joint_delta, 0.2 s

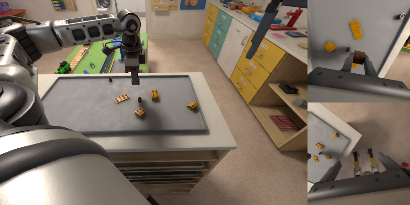R joints 125 10 -95 80 -56 97 -109, 404 8 317, 0 0 -100, 0 -100 0, 110. L joints 78 77 -77 103 -92 92 -23, 404 406 96, 1 0 -100, 74 67 1, 30. Torso joints 355. Base. Head 40 46. Camera 102 52 430, 53 45 -72, 64 -76 0

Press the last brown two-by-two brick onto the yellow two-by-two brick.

R500500500500500500500500 L490604512566524498465470 B500500500 E499500
